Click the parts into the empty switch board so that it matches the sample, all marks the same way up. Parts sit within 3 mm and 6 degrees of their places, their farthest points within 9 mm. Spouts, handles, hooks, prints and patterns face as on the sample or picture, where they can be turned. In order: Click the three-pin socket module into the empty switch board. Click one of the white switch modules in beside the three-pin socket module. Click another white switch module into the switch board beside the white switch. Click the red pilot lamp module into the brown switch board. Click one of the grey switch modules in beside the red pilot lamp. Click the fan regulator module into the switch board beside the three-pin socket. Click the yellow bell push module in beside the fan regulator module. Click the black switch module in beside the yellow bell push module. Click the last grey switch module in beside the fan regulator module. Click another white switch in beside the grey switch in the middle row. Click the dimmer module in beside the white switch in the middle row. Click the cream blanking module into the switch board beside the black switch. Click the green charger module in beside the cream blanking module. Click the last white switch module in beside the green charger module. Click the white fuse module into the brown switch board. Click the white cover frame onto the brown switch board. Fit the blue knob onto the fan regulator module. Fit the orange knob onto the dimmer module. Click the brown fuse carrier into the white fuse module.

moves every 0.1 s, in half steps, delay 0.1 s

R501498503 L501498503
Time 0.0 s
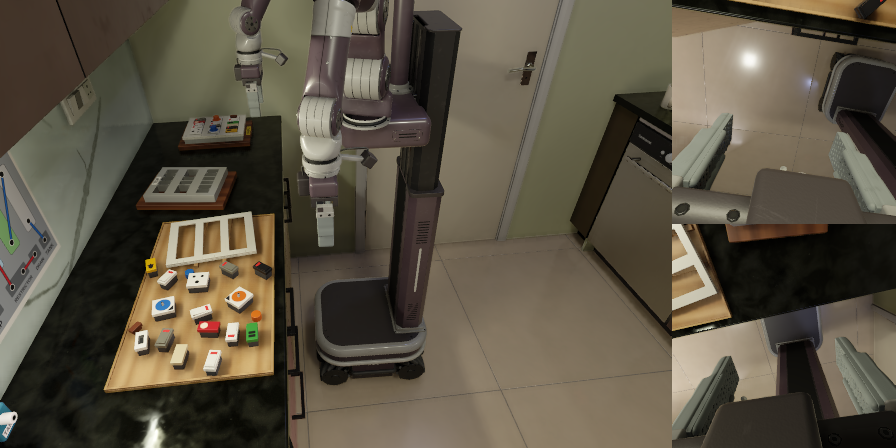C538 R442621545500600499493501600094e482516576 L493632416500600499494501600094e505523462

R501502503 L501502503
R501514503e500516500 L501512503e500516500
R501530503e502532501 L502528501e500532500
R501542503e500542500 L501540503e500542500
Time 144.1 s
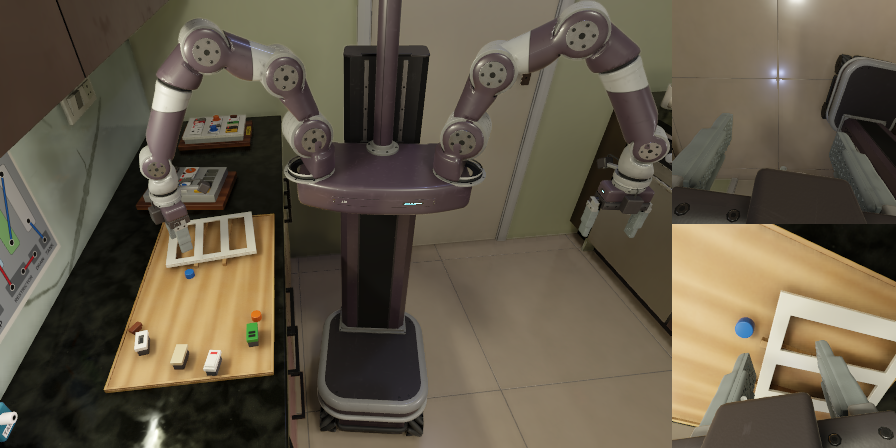C538 R400673454500600501440499580060e435558469 L659662445501600500400501507094e616553464

R524500391498532500500
R524500391498532500500
R522498390498532502500
R522498388498534502500
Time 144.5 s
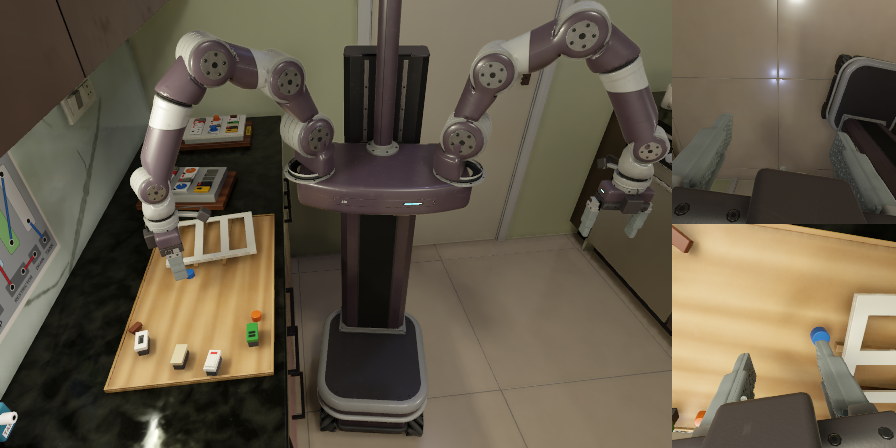C538 R405673431500600501461499592060e438561455 L659662445501600500400501507094e616553464

R522500388498532500500
R524500391498530500500
R524500391498526500500
R524500393498520500500
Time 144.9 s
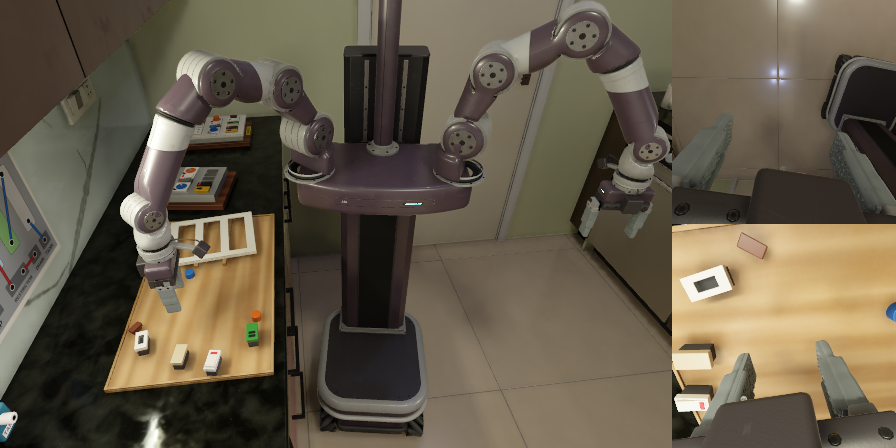C538 R410673407500600501484499599060e442566443 L659662445501600500400501507094e616553464

R520506400498516502500
R517512414498512502500
R512516443
R506516471498502500500
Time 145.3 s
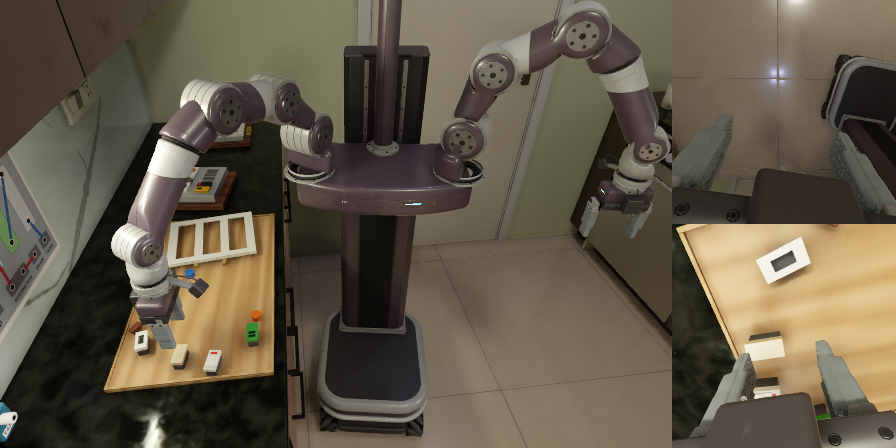C538 R416675383500600501497499600060e445577430 L659662445501600500400501507094e616553464

R500510490
R498504498
hold
hold
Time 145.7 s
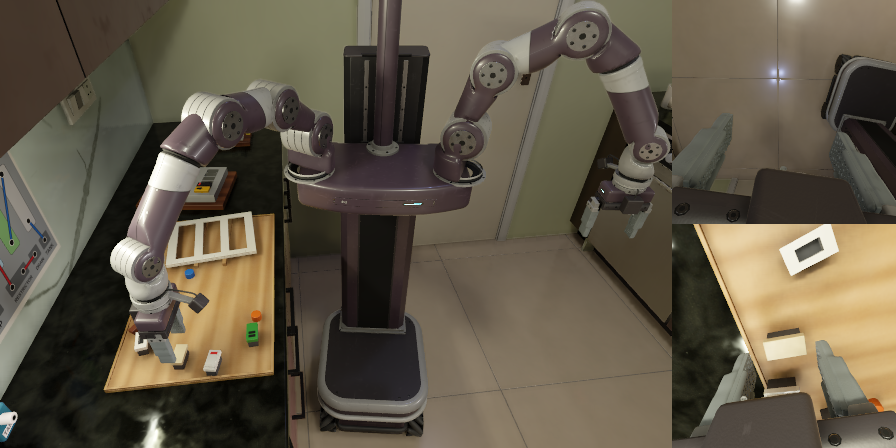C538 R416677381500600501498499600060e445579429 L659662445501600500400501507094e616553464

hold
hold
hold
R499498506
hold
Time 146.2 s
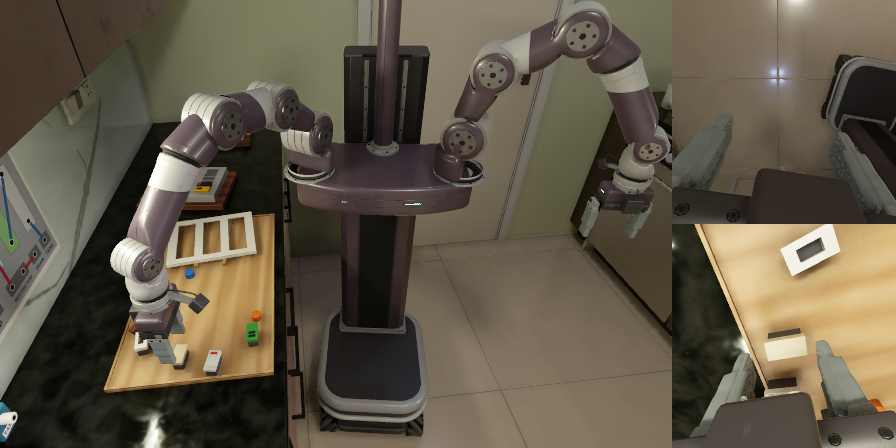C538 R416677381500600500498500600060e445579429 L659662445501600500400501507094e616553464

R499498504
hold
hold
R500512502498502500500
R500526502
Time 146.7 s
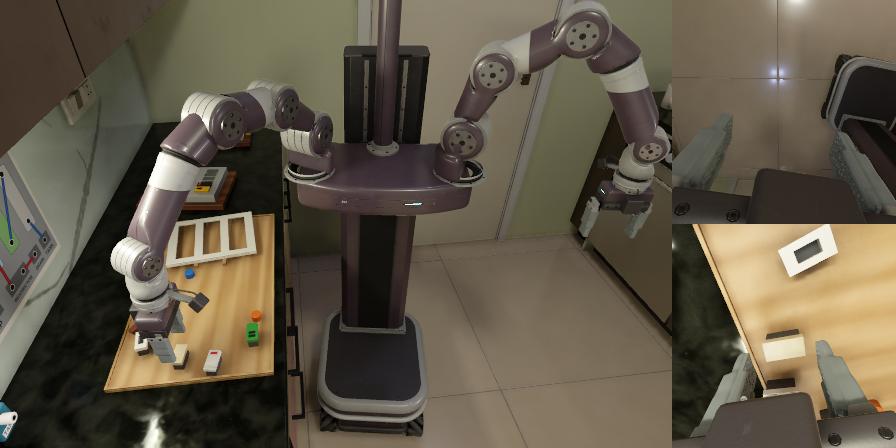C538 R416677381500600500498500600060e445579429 L659662445501600500400501507094e616553464

R500530502
R500528502
R502520502
hold
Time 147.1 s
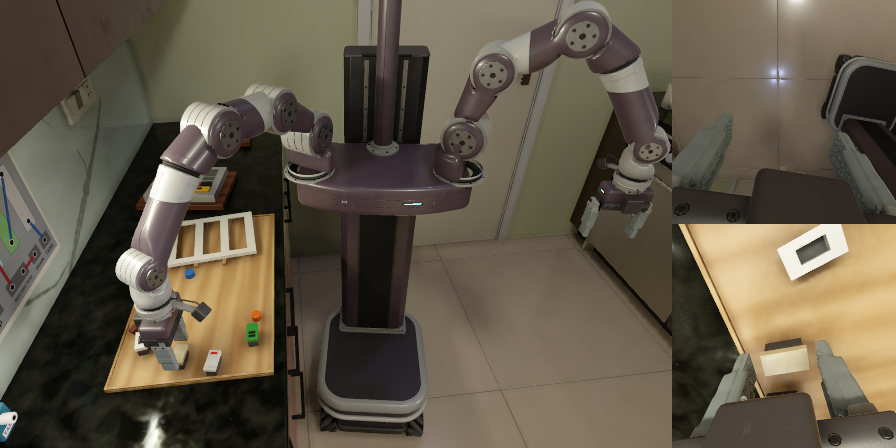C538 R416684381500600500499500600060e444583428 L659662445501600500400501507094e616553464

R500500502
R500500502500500500460
R500498502500500500460
R500498502500500500460
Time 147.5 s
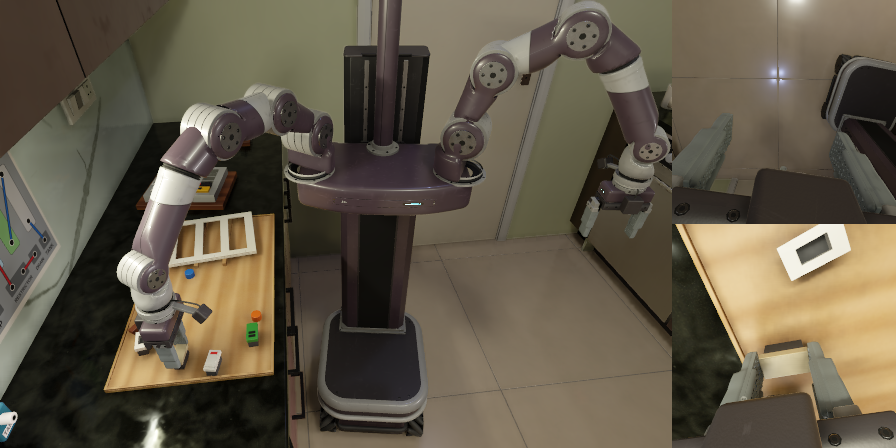C538 R416684381500600500499500600045e444583427 L659662445501600500400501507094e616553464

R500498502500500500490
R500496502500500500490
R500478502500500500490
R499458504
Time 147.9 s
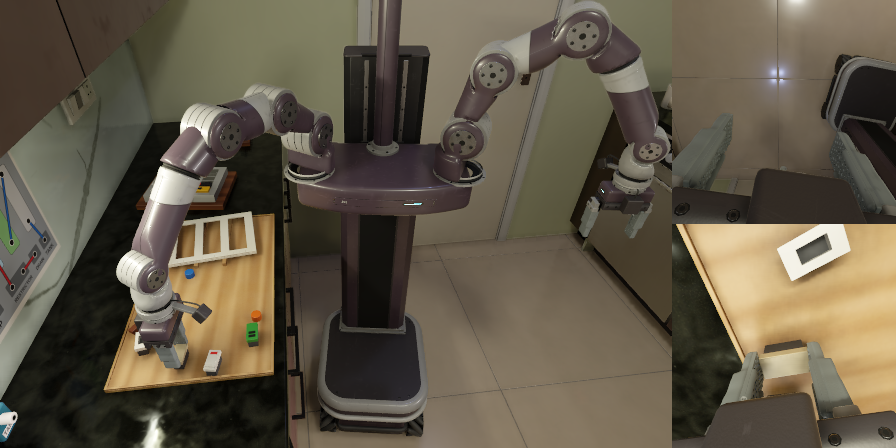C538 R416684381500600500499500600044e444583427 L659662445501600500400501507094e616553464

R499434512500502500500
R498422526
R493438560500506500500
R488466592500512498500
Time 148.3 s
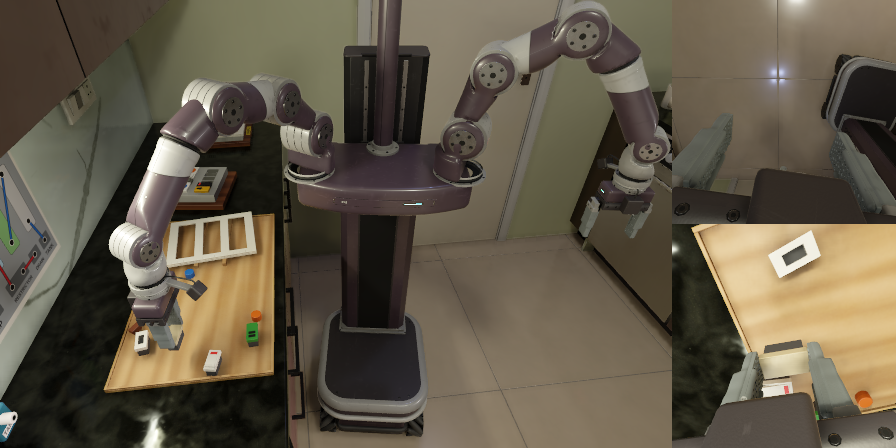C538 R415669388500600499501501600044e446570435 L659662445501600500400501507094e616553464

R485484605502518498500
R485494607502522500500
R484500609502528500500
R486500610502532498500
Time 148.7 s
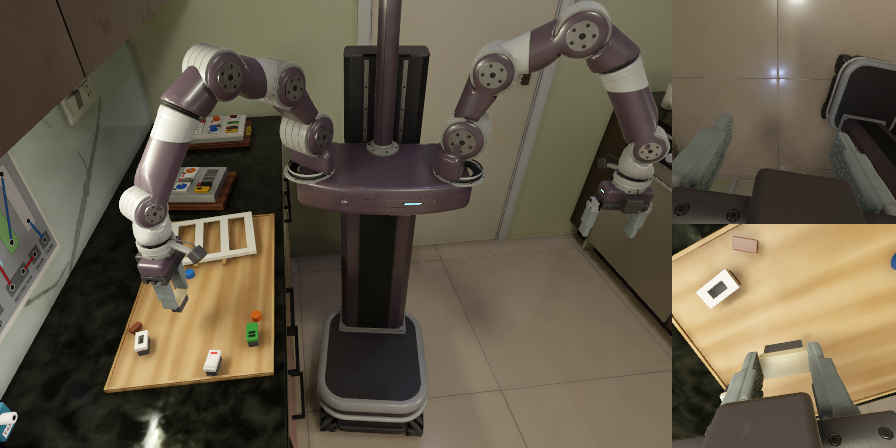C538 R412667408500600499515501599044e445563444 L659662445501600500400501507094e616553464

R486500610502534498500
R484498609502536500500
R485498607502536500500
R487500608502534500500
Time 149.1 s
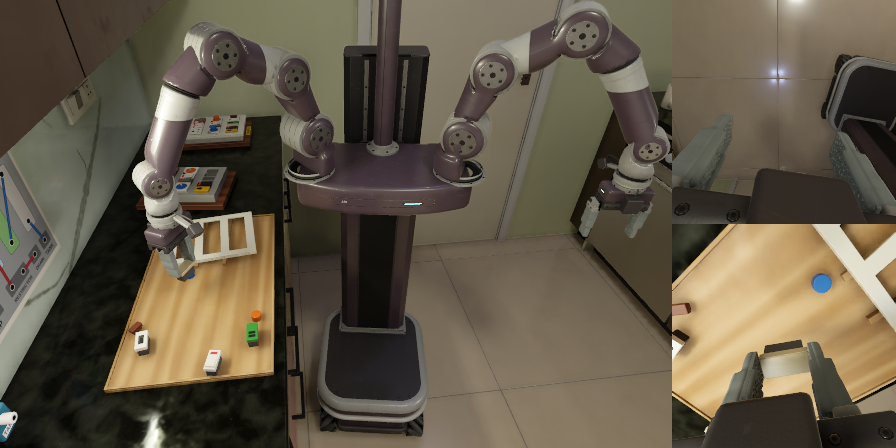C538 R409667431500600499540501592044e443557457 L659662445501600500400501507094e616553464

R484500609502536500500
R486500610502536500500
R487500608502536500500
R485500607502536500500
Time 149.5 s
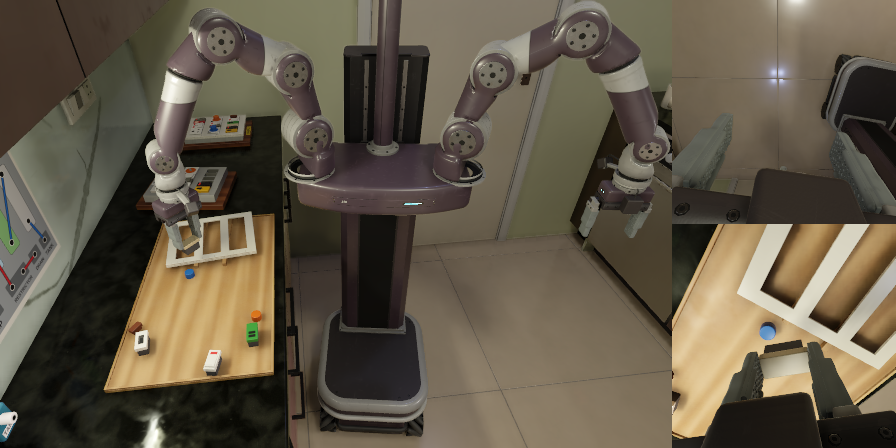C538 R406667454500600499562501578044e442553469 L659662445501600500400501507094e616553464

R485500607502534500500
R484500609502534498500
R484500609502536498500
R485500607502536500500
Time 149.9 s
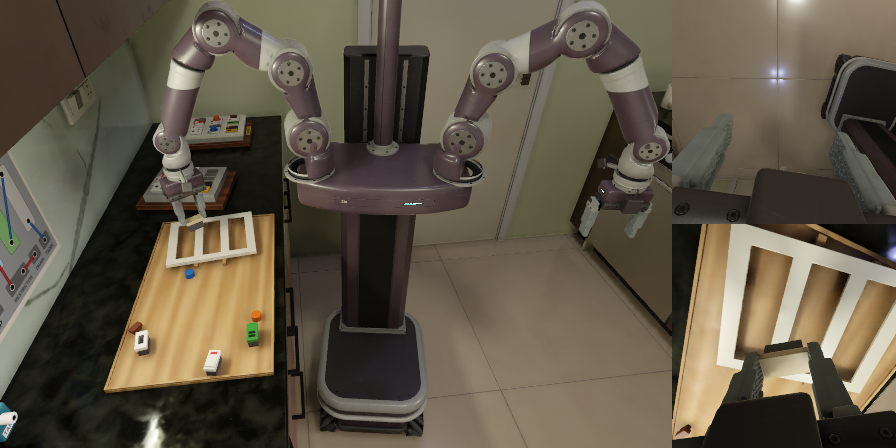C538 R402668481500600498583500556044e439552485 L659662445501600500400501507094e616553464

R485500607502536500500
R483500607504536501500
R485500607504536501500
R485500607502536500500
